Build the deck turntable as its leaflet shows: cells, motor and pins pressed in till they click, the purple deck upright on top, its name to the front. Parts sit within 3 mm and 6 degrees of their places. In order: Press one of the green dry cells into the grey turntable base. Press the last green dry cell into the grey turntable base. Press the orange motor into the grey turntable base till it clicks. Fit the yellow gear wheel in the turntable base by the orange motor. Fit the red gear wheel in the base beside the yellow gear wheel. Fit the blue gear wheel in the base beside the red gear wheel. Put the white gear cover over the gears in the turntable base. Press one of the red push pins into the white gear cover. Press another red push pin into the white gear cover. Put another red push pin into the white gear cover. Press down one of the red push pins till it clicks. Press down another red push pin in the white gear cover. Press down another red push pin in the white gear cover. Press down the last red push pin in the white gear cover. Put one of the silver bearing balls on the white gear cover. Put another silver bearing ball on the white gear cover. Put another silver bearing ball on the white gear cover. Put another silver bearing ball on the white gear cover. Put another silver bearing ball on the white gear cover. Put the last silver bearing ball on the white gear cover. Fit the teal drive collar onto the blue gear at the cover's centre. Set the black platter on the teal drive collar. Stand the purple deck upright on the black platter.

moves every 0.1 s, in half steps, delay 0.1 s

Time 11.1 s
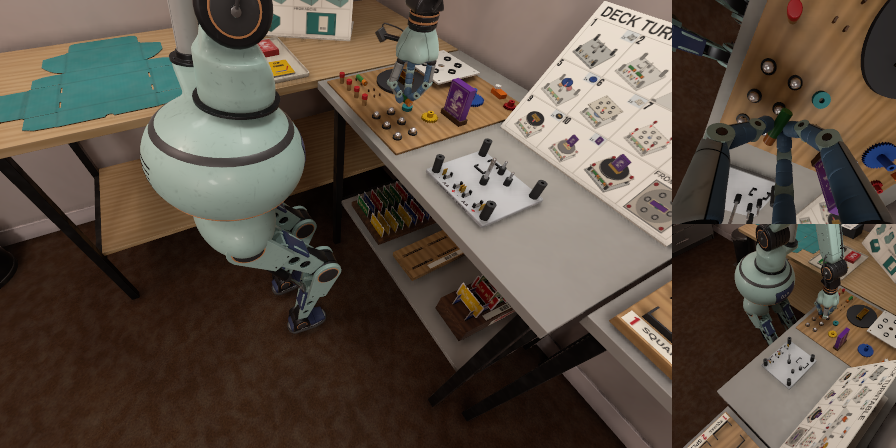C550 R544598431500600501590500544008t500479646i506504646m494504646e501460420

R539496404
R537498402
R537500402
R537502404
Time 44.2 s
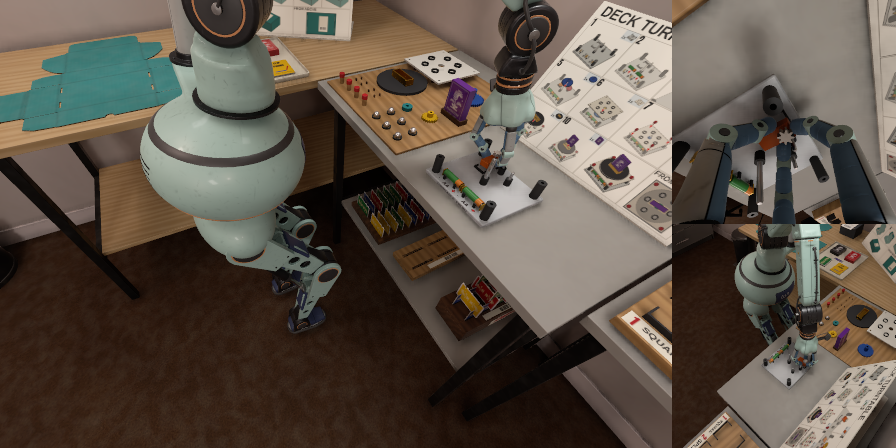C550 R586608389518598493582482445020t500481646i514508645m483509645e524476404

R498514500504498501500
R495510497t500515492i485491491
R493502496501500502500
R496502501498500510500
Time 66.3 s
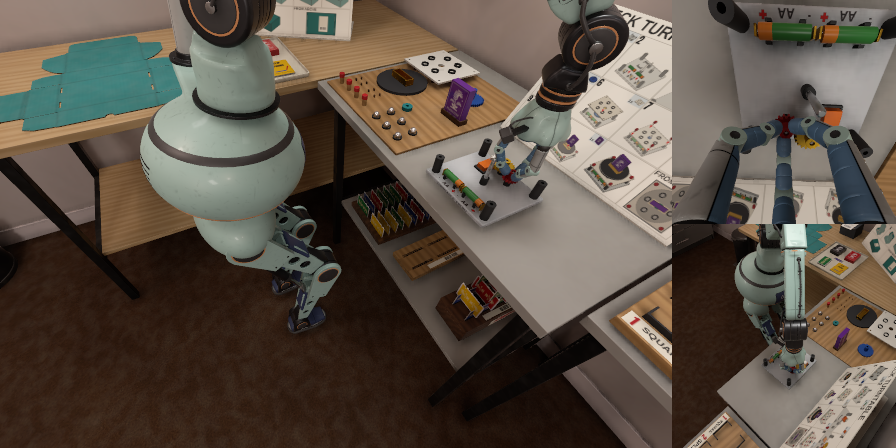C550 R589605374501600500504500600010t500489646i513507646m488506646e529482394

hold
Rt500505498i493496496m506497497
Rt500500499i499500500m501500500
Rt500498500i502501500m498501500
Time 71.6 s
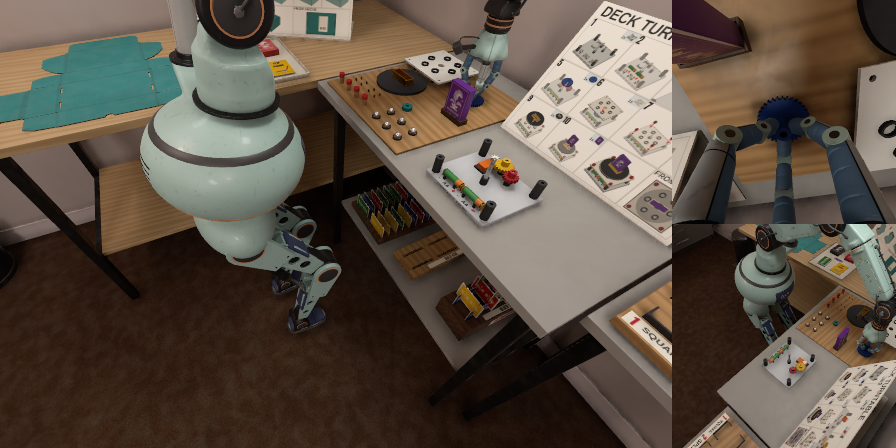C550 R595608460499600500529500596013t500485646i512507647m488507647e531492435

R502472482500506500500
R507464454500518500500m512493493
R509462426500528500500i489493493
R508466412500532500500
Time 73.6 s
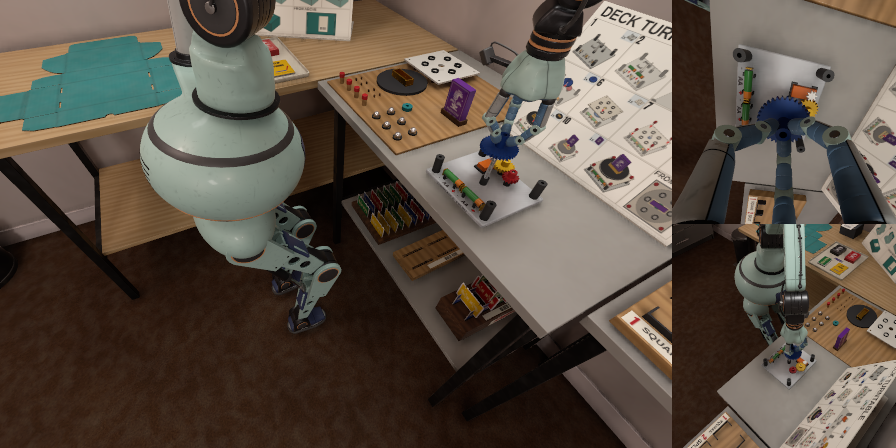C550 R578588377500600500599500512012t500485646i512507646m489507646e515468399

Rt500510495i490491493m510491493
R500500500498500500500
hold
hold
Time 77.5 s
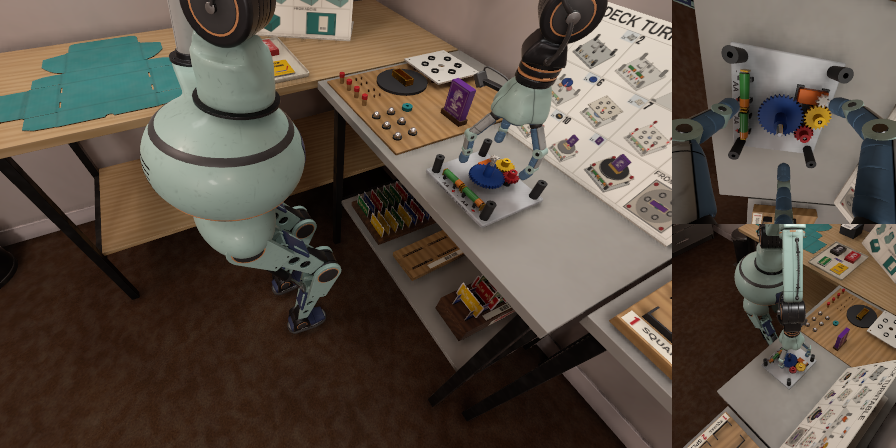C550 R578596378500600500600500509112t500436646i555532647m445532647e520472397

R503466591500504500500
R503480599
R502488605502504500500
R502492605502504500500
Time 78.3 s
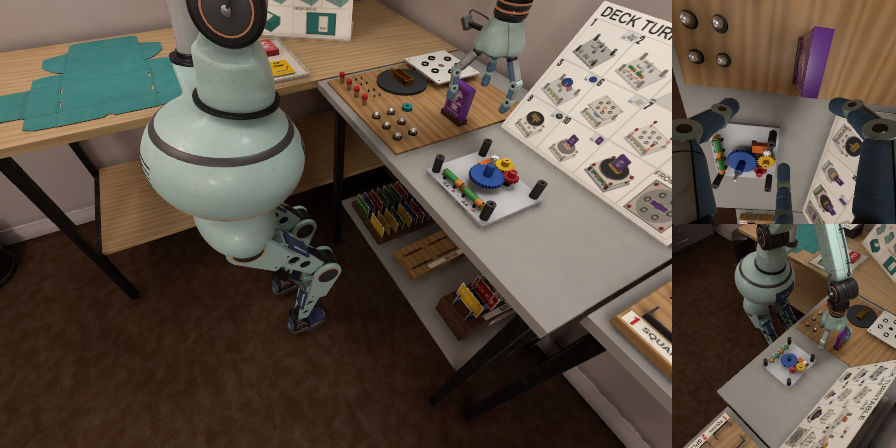C550 R579588422500600500600500503112t500436646i555532647m445532647e514468415

R502504603500504500500
R504506606
R504508604502504500500
R502510603
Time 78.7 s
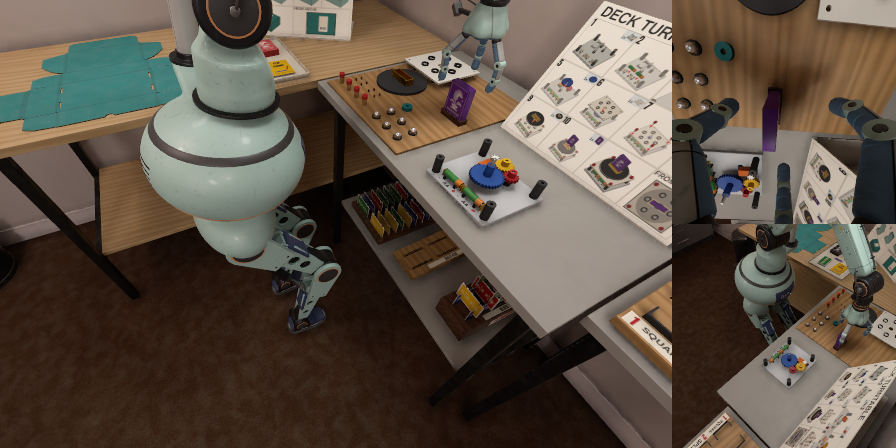C550 R580589445500600499600500500112t500436646i555532647m445532647e516471425

R503512601502504499500
R502512603
R502512603502504500500
R502516603502504500500
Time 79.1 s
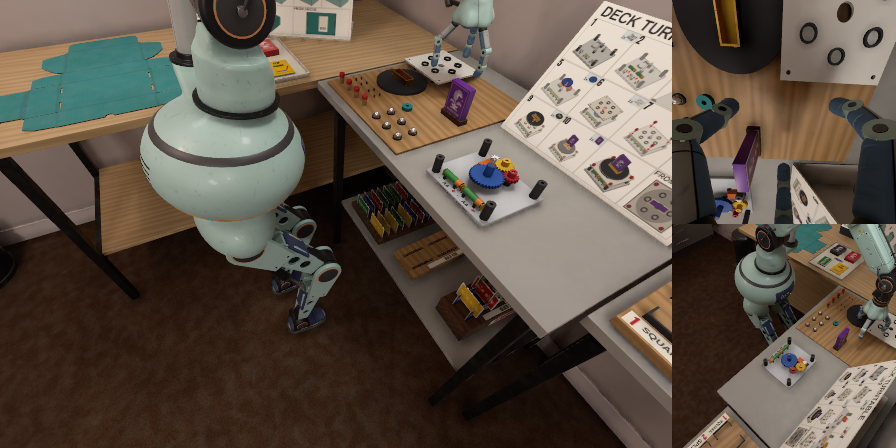C550 R581592468500600500600500497112t500436646i555532647m445532647e518477435

R503518601
R502520603500502498500
R503522599500504498500
R502524587
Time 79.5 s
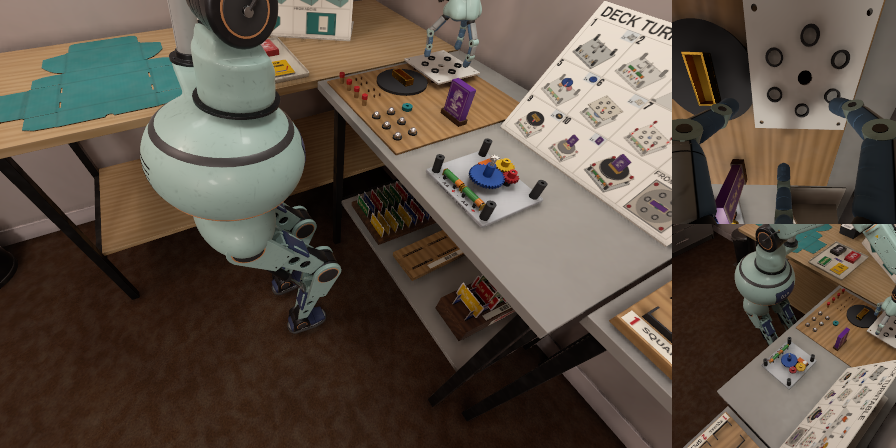C550 R582596490500600499600500495112t500436646i555532647m445532647e521486446

R502526560502502500500
R500520535
hold
R500500502
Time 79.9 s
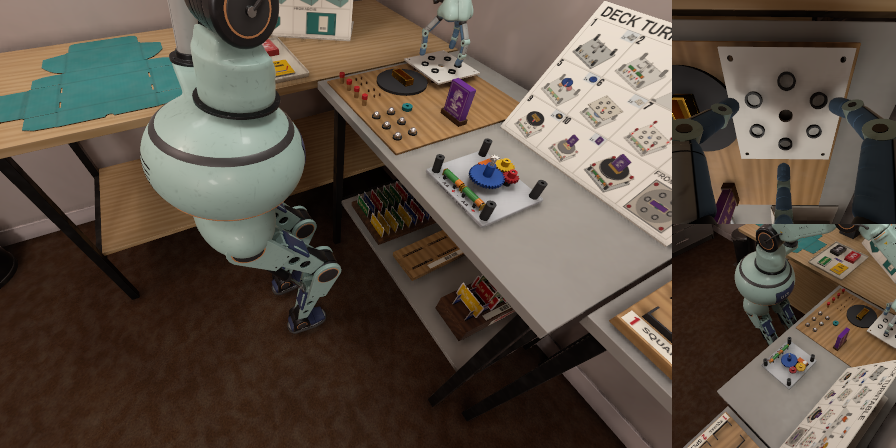C550 R582601502500600499600500493112t500436646i555532647m445532647e522496454

hold
hold
R501516502500502498500
R503530503
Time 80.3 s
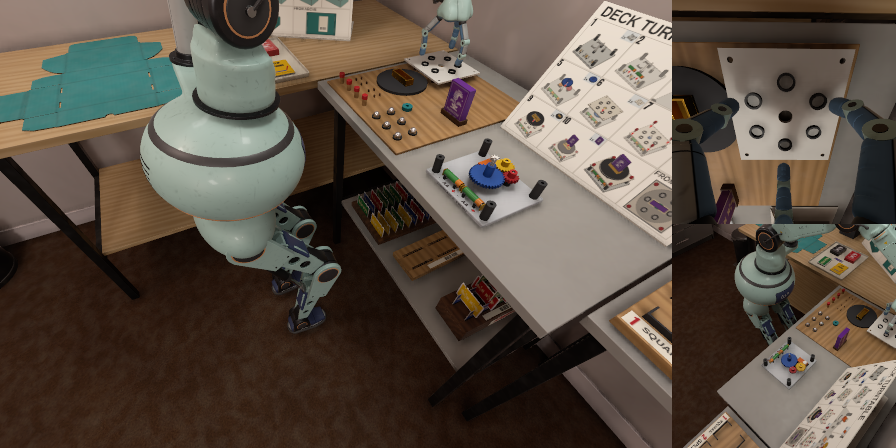C550 R582601502500600500600500493112t500436646i555532647m445532647e522496455

R503532503
R502524500
R500512500
hold
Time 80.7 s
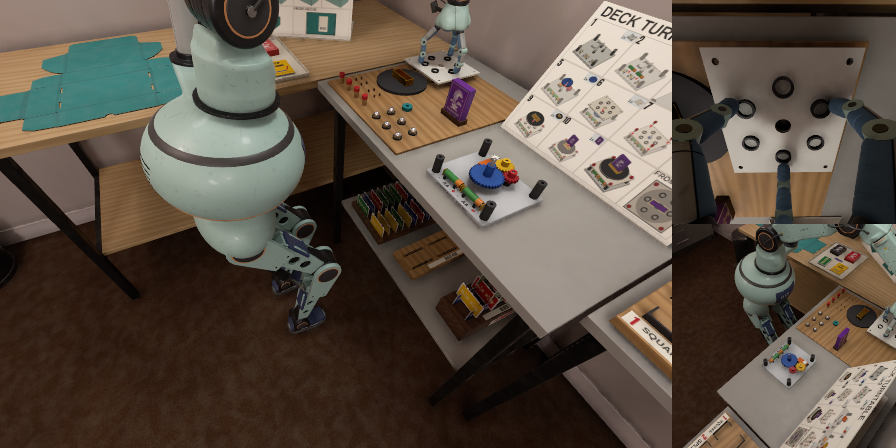C550 R583607502501600500600499492112t500436646i555532647m444532646e524499456

R500504500
hold
Rt500510500i495498500m505498500
hold
Rt500507500i495497500m505497500
Rt500496500i495497500m505497500
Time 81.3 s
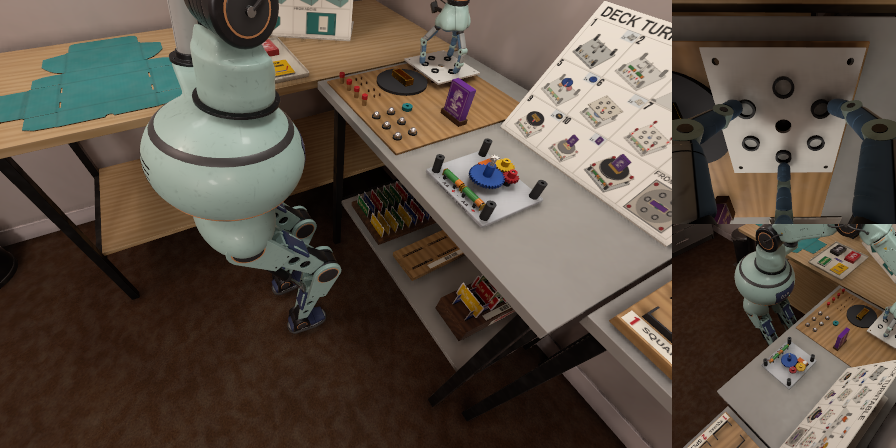C550 R583607502501600500600499492105t500442646i553531646m446531646e524500456

Ri495497500m505497500
Ri499500500m506497500
Rt500500501i498499501m503499501
Rt500509500i488493500m513493500
Rt500518500i477487498m523487499
Rt500522498i470483495m530483496
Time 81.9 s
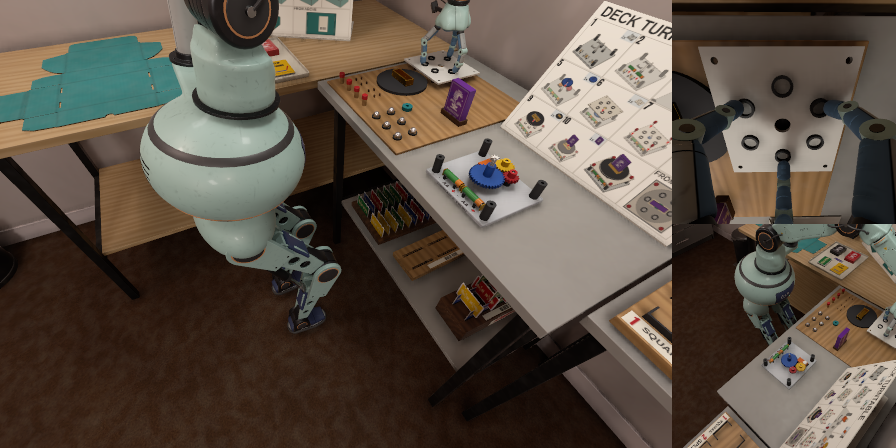C550 R583607502501600500600499492101t500442647i551529647m449529646e524500456

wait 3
R498492500
R499474498
R499452487
R499436471
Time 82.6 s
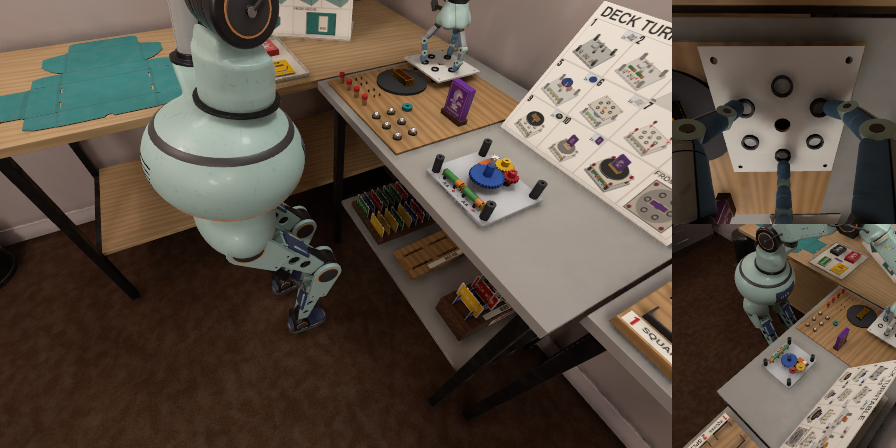C550 R583604502501600500600499492101t500442647i551528647m449529646e523498455

R498434446
R497438423
R497444407
R497456401
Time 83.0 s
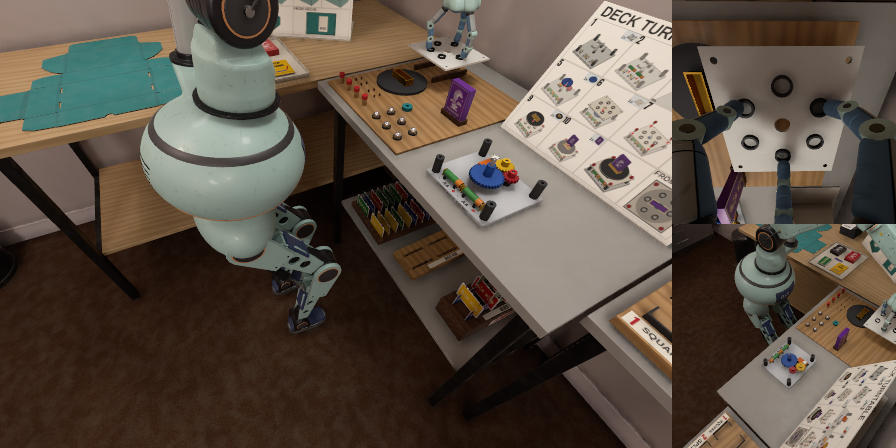C550 R582591491501600500600499492101t500442647i551528647m449529646e519485447

R498466397
R498470393
R498476393
R496480392
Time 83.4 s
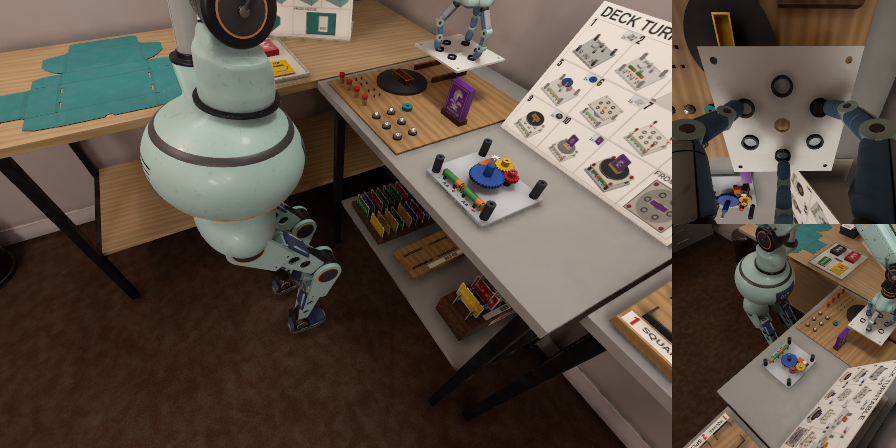C550 R581583468501600501600499493101t500442647i551528647m449529646e515474435

R496484392
R496486392
R498490393
R496494392
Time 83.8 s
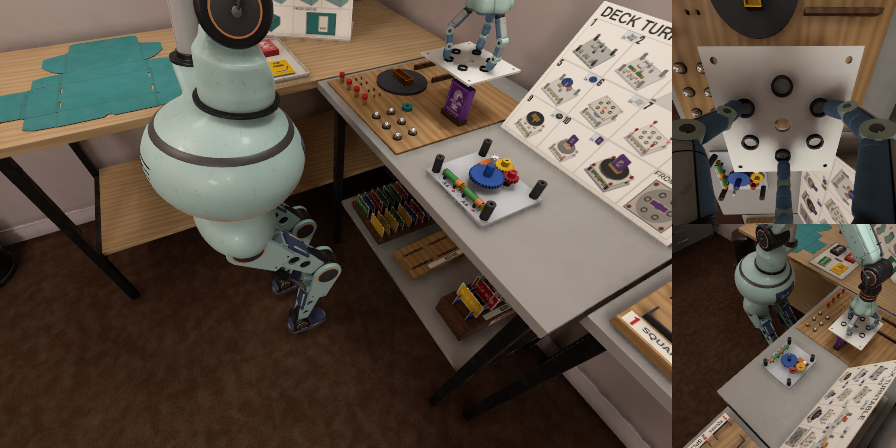C550 R580579445501600501600499493101t500442647i551528647m449529646e511467424

R497496390
R497498390
R496502392
R497506390
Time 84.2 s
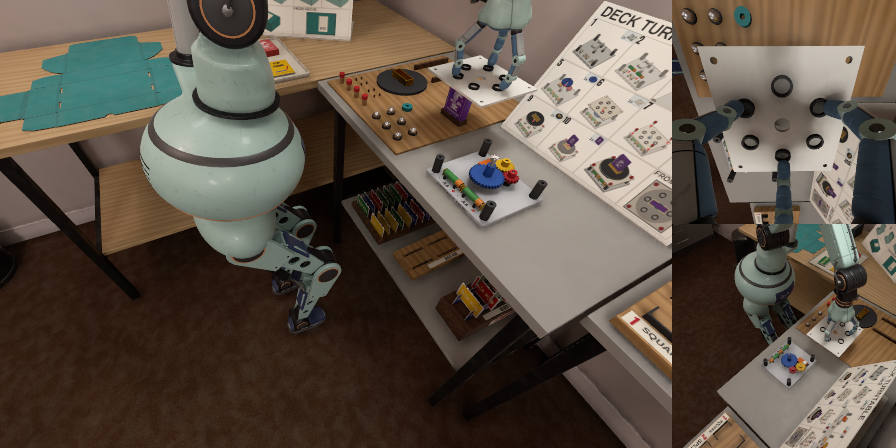C550 R579578421501600501600500493101t500442647i551528647m449529646e509464415

R496510392
R497514390
R498520393
R499526401
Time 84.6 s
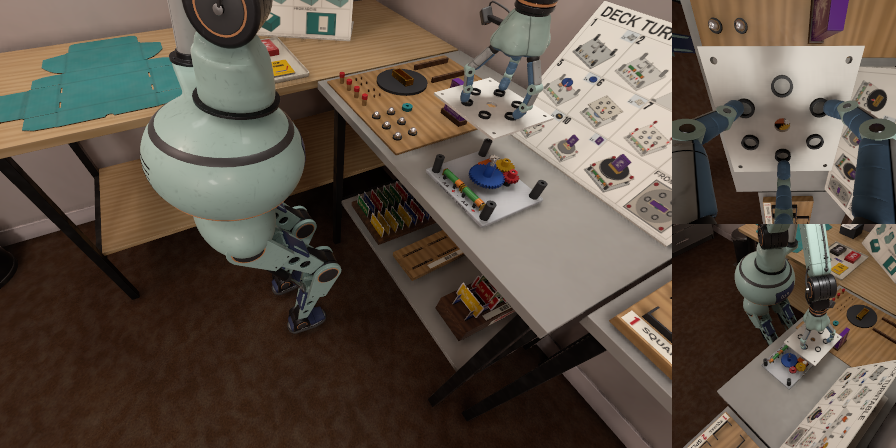C550 R578580397500600501600500493101t500442647i551528647m449529647e510464406

R499534418
R497538436
R499536461
R500528484
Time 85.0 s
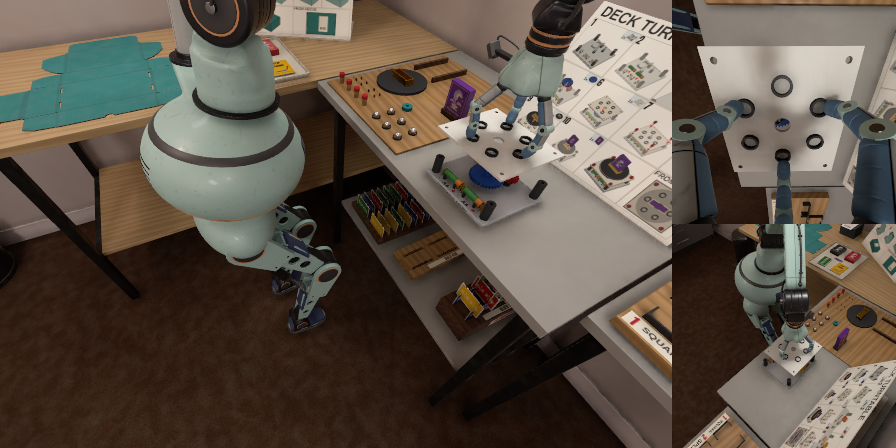C550 R578587378500600501600500493101t500442647i551528647m449529647e515468398

R499516496
R498506500498500500500
R500500500
hold
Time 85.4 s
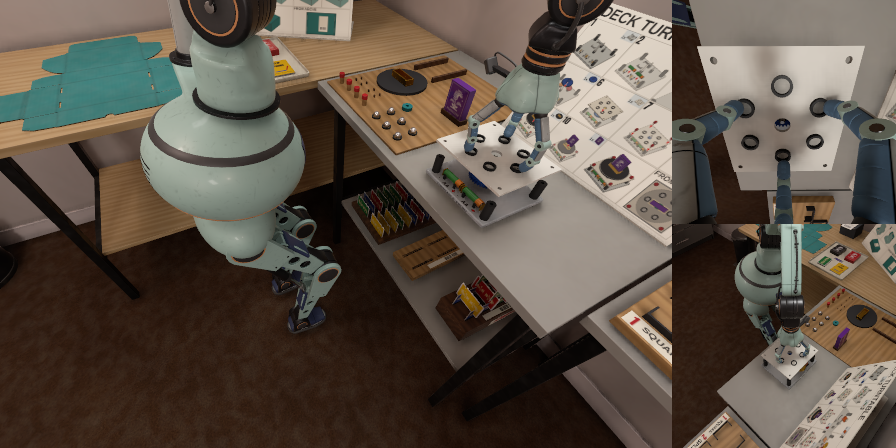C550 R577592376500600500600500493101t500442647i551528647m449529647e517469397

R500500500
R500510498
R500520498
R502524499
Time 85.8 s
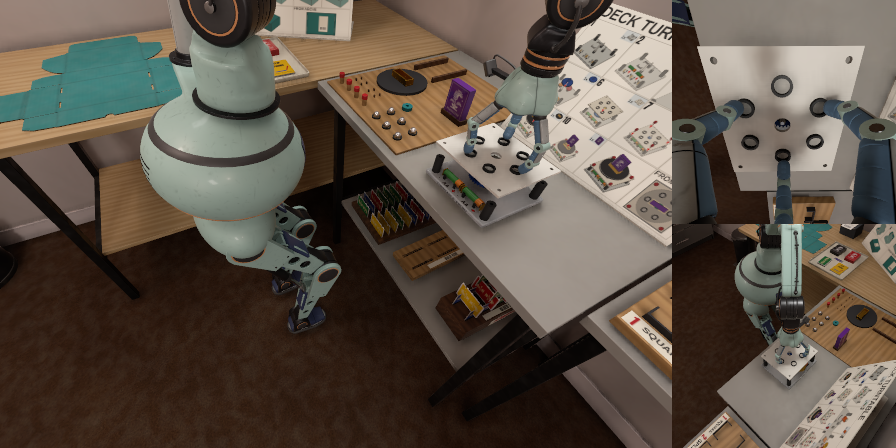C550 R577593375500600500600500493101t500442647i551528647m449529647e518470397

R500522500
R500518500
R500514500
R500510500499500498500
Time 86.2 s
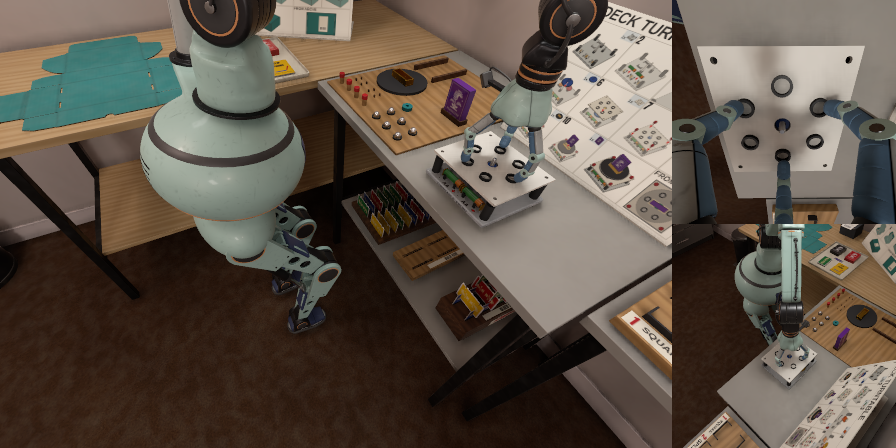C550 R578598375500600500600500493101t500442647i551528647m449529647e520472396

R500508500
R500504500
R500502500
R500502500
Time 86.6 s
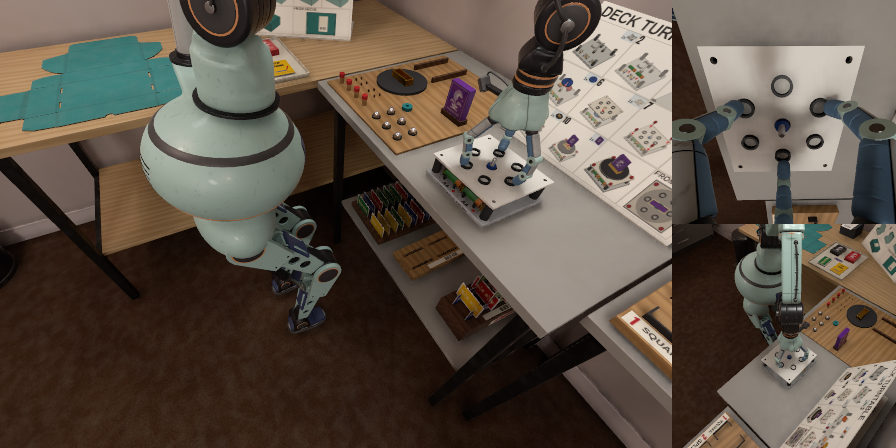C550 R578600375501600499600499493101t500442647i551528647m449529647e521473396

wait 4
Rt500519499i473485497m527485497
Rt500509500i485493500m515492500
Rt500498500i500501500m500500501
Rt500495500i505504500m495503500
R500500500500500500500t500494500i506504500m494504500
Rt500494500i505503500m494504499
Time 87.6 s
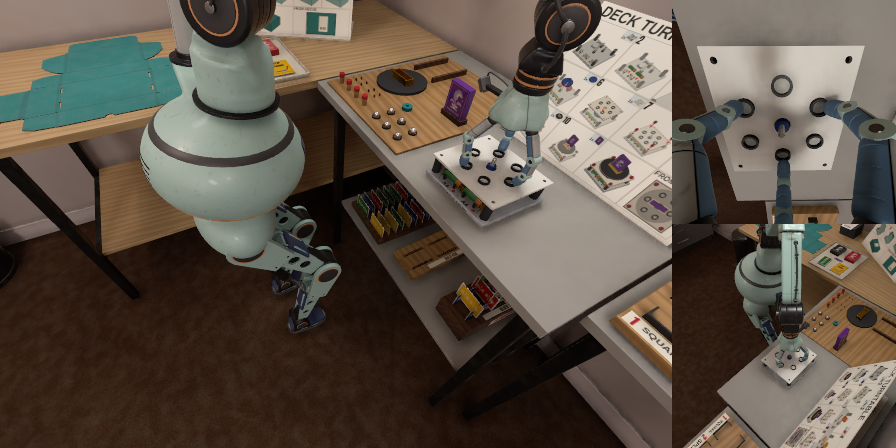C550 R578600375501600500600499493103t500440647i551529647m449529647e521473396

Rt500496499m498501499
Ri500500499
R500490500m501500500
R500472500t500500501
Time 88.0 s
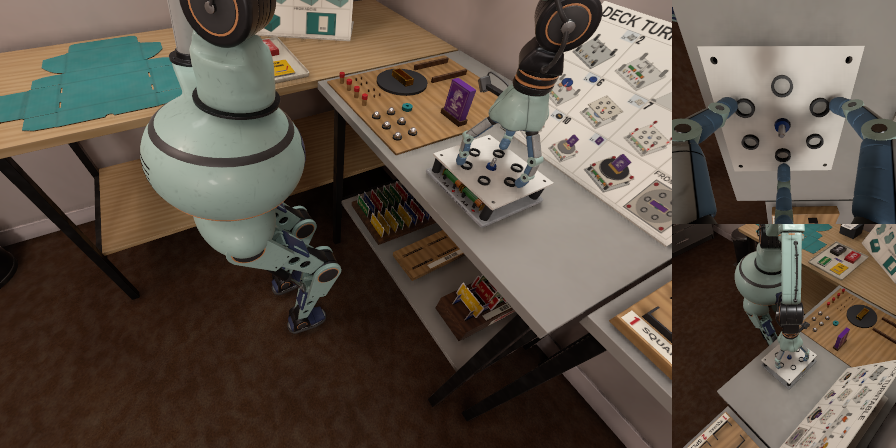C550 R578600375501600500600499493114t500434646i556532647m444532646e521473396

R500468500t500501500
Rt500502500
hold
hold
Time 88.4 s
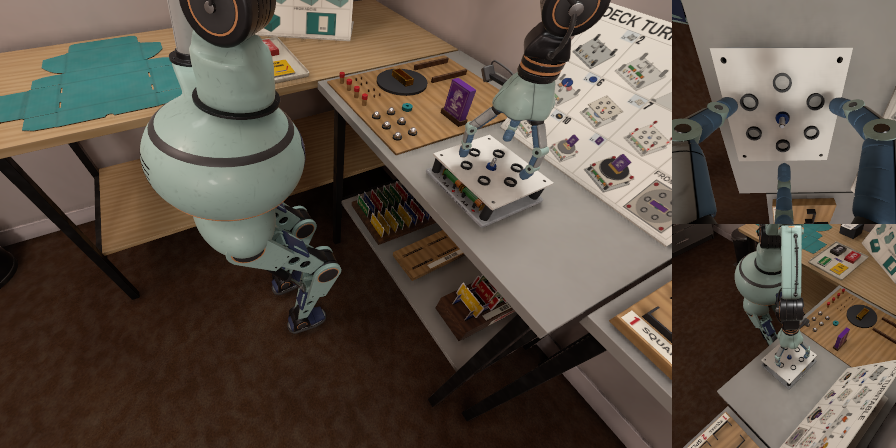C550 R578595375501600500600499493113t500435646i556532646m445532647e519471396

hold
R491492510500502500500t500506500i493496500m505497500
R481484526500506500500t500512500i488493500m510494500
R467484546500508500500i488493500m510494500
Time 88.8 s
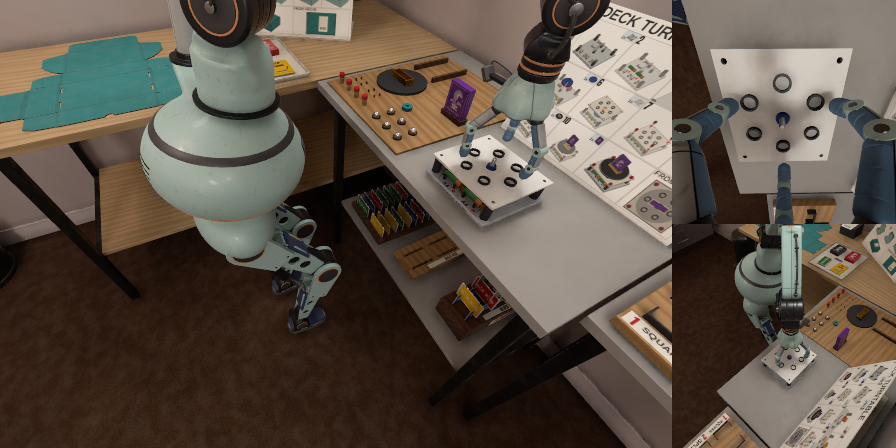C550 R577594376501600500600499492109t500437646i554531646m446532647e518470397

R453490561500510500500t500507500i489494500m510494500
R447494570500512500500t500504500i489494500m510494500
R443498575501514502500t500504500i489494500m510494500
R446502574501514502500t500506500i490494500m510494500
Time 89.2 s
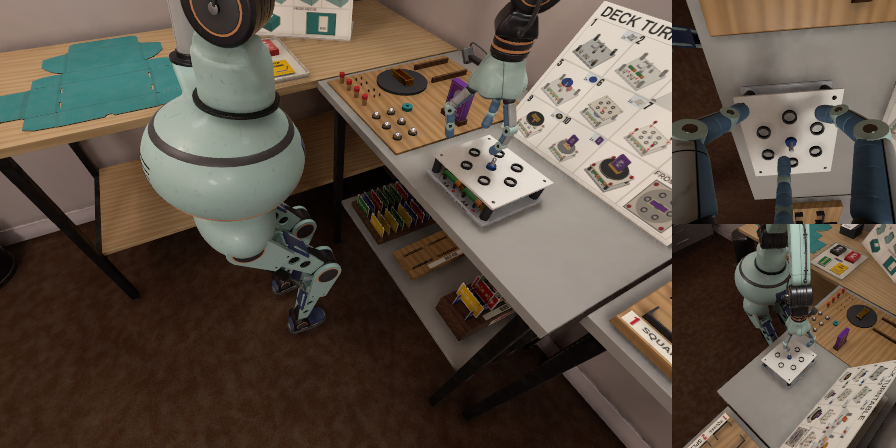C550 R568592389502600499599498484081t500449646i539523646m458524647e511464403

R444502573501512502500t500512500i490494500m510494500
R444502573502512500500t500512500i491495500m510494500
R446504574502514500500t500512500i496498500m506497500
R446506574501514502500t500511500i497498500m504497500
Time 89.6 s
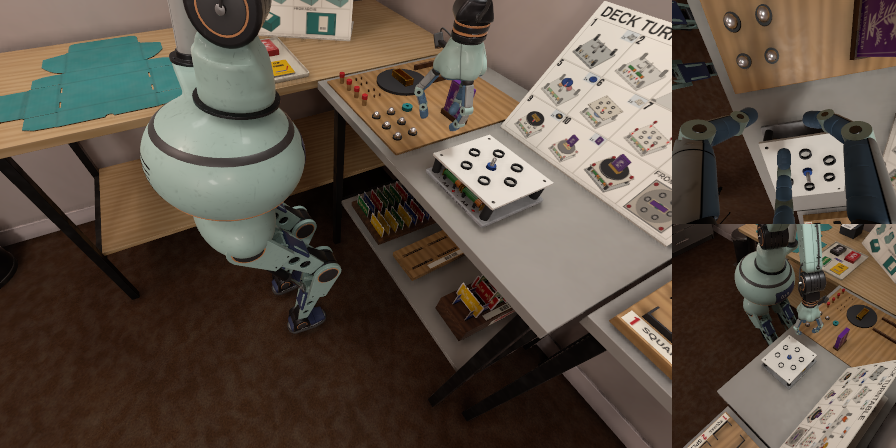C550 R556592405501600499597499474054t500460646i527516646m471517647e503459410

R444508573501512502500t500501500i497499500m503498499
R444508573500512500500t500506498i488493496m512493496
R446508574502512500500t500502500i498499500m503499500
R446510574502514500500t500510498i492495497m509495497
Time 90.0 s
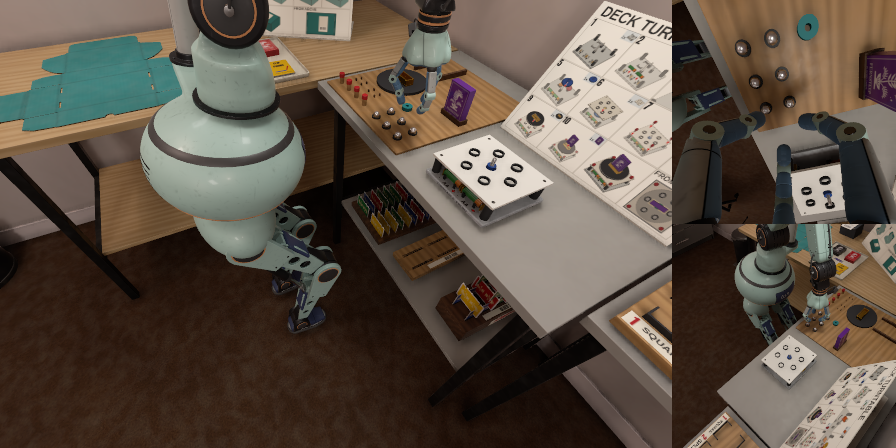C550 R543594421501600499594499465040t500468646i522513645m477513645e497457416

R446512574501514502500t500501501i505503502m496502502
R446514574501512502500t500502499i498499499m503498499
R444516573502512500500t500498501i506503502m494503502
R447518570502512500500t500499501
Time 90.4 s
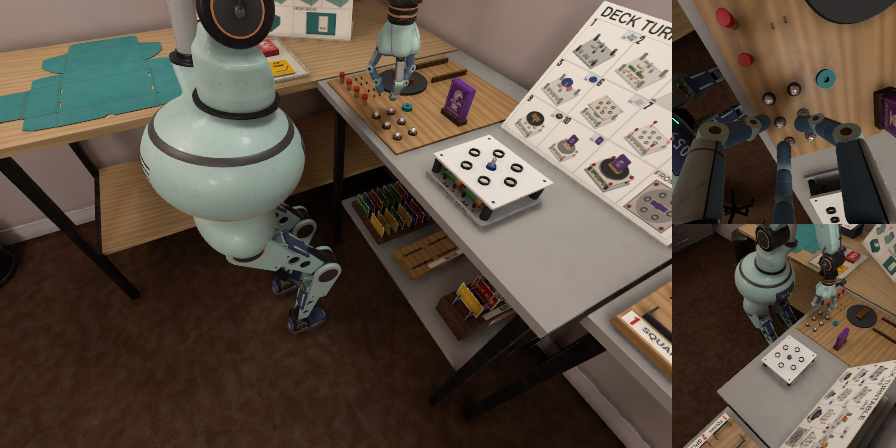C550 R531596438500600499590499456032t500474645i520511645m480511645e494457422

R452520565501512502500
R463522551501510502500
R476522531
R488514516502502500500
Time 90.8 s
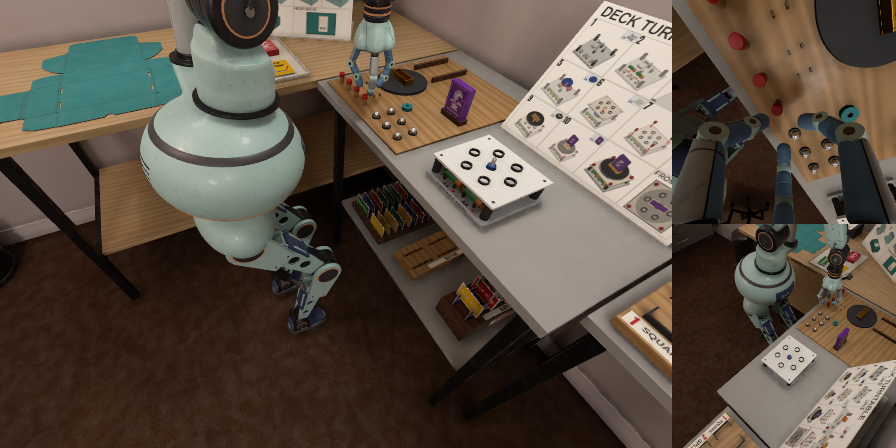C550 R521601451500600498585499448039t500473646i523513646m476513646e494458429

hold
hold
hold
R500512500t500504500i496498500m504498500
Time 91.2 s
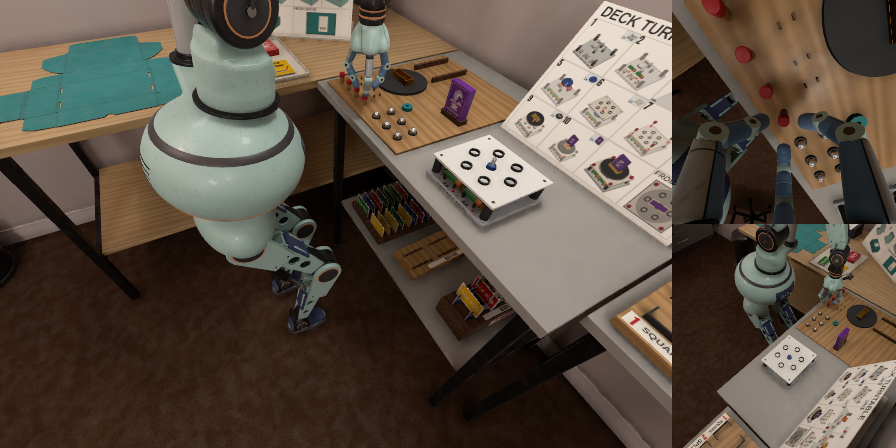C550 R520602453500600499585500447039t500473646i523513646m476513646e495459431

R500522502
R500524502t500504500i496498500m504498500
R500518500t500504500i496498500m504498500
R500510500t500504500i496498500m504498500
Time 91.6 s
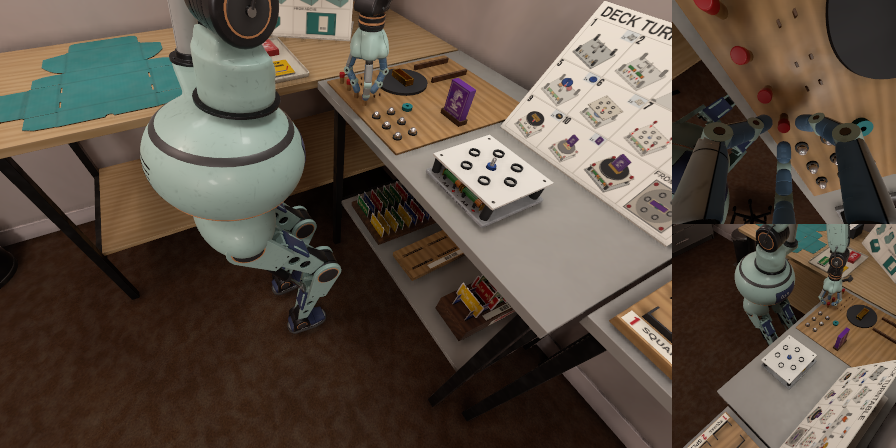C550 R520606453500600499585500447031t500477646i520511646m480512646e497461434

Rt500504500i496498500m504498500
Rt500504500i496498500m504498500
Rt500504500i496498500m504498500
Rt500504500i496498500m504497500
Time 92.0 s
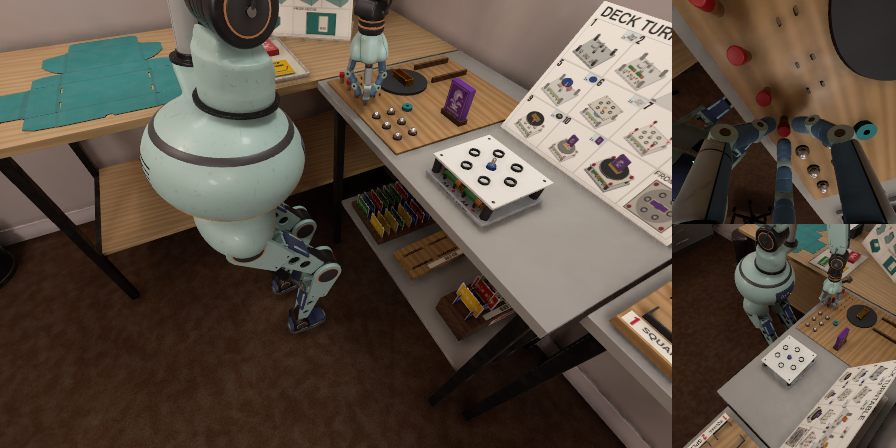C550 R520607453500600499585500447021t500482646i516509646m484509647e499462434

Rt500504500i496498500m504497500
Rt500504500i496497500m504497500
Rt500501499i499499499m502499499
Rt500507496i490494494m510494494
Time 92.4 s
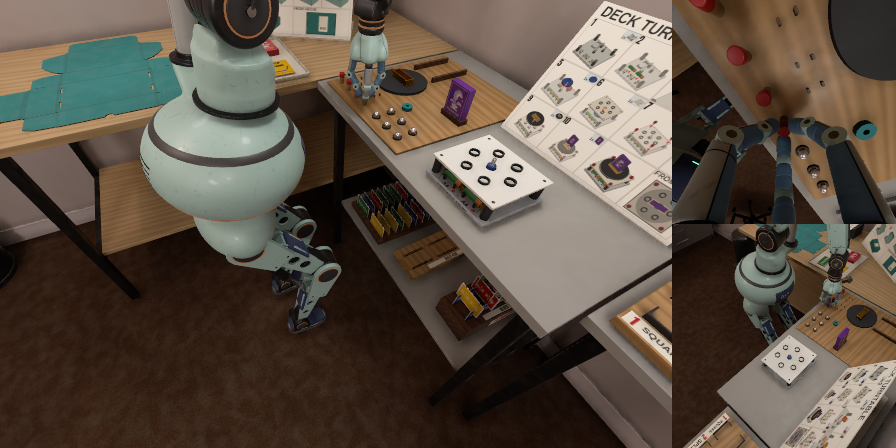C550 R520607453500600499585500447013t500486647i512507647m487507647e498462434

Rt500514492i482489487m519489487
R500498500t500518490i477487484m523487484
R500480500
R501458496502502500500i478488485
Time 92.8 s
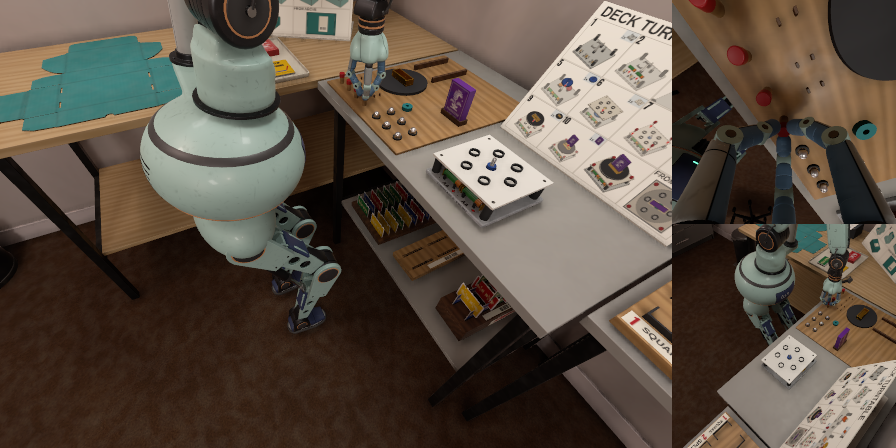C550 R520607453500600499585500447010t500487646i511506645m489506646e498462434

R512442476502506500500
R523438454500510500500
R534450434498514500500
R542466417498518500500
